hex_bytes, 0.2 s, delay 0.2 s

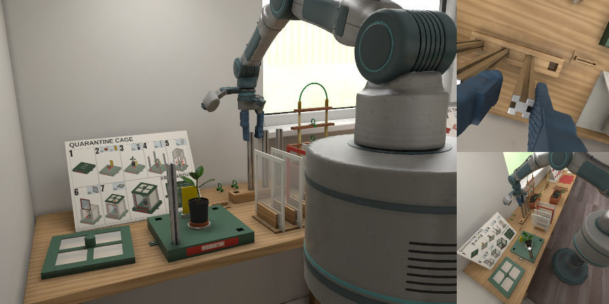R 64 239 1350, 0 100 0, -91 0 -41, 33. Base. Camera 477, -1 21 98, 100 3 0

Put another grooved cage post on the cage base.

800800800800800800FF4800800800
